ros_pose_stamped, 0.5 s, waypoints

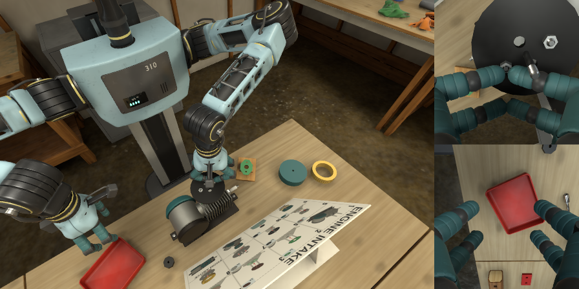R 410 -264 216, 0 0 -100, 100 0 0, 54, tips 18 -35 131, 19 35 131, -19 34 131, -19 -35 131. L 429 36 181, 0 0 -100, -54 -84 0, 2, tips 19 9 109, 19 -9 109, -19 -7 108, -19 7 108. Base. Camera 706 -87 723, -54 28 -79, 54 84 -7
right_pose: {position: {x: 0.4105, y: -0.2640, z: 0.2164}, orientation: {x: -0.706, y: -0.708, z: -0.003, w: 0.000}}
right_gripper: {position: 0.0536}
right_thumb: {thumb_x: 0.0184, thumb_y: -0.0349, thumb_z: 0.1310}
right_index: {index_x: 0.0186, index_y: 0.0349, index_z: 0.1311}
right_middle: {middle_x: -0.0186, middle_y: 0.0345, middle_z: 0.1312}
right_ring: {ring_x: -0.0186, ring_y: -0.0347, ring_z: 0.1311}
left_pose: {position: {x: 0.4286, y: 0.0365, z: 0.1810}, orientation: {x: -0.959, y: 0.282, z: -0.001, w: 0.001}}
left_gripper: {position: 0.0018}
left_thumb: {thumb_x: 0.0186, thumb_y: 0.0087, thumb_z: 0.1088}
left_index: {index_x: 0.0186, index_y: -0.0093, index_z: 0.1089}
left_middle: {middle_x: -0.0186, middle_y: -0.0070, middle_z: 0.1083}
left_ring: {ring_x: -0.0186, ring_y: 0.0073, ring_z: 0.1085}
base: {forward: 0.0000, left: 0.0000, turn_left: 0.000}

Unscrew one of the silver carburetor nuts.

right_pose: {position: {x: 0.4108, y: -0.2641, z: 0.2162}, orientation: {x: -0.706, y: -0.708, z: -0.003, w: 0.001}}
right_gripper: {position: 0.0539}
right_thumb: {thumb_x: 0.0183, thumb_y: -0.0351, thumb_z: 0.1310}
right_index: {index_x: 0.0186, index_y: 0.0353, index_z: 0.1312}
right_middle: {middle_x: -0.0186, middle_y: 0.0349, middle_z: 0.1312}
right_ring: {ring_x: -0.0186, ring_y: -0.0351, ring_z: 0.1312}
left_pose: {position: {x: 0.4491, y: 0.0444, z: 0.1802}, orientation: {x: -0.627, y: 0.779, z: 0.000, w: -0.001}}
left_gripper: {position: 0.0073}
left_thumb: {thumb_x: 0.0186, thumb_y: 0.0119, thumb_z: 0.1091}
left_index: {index_x: 0.0186, index_y: -0.0127, index_z: 0.1093}
left_middle: {middle_x: -0.0186, middle_y: -0.0116, middle_z: 0.1092}
left_ring: {ring_x: -0.0186, ring_y: 0.0113, ring_z: 0.1089}
base: {forward: 0.0001, left: 0.0000, turn_left: 0.000}
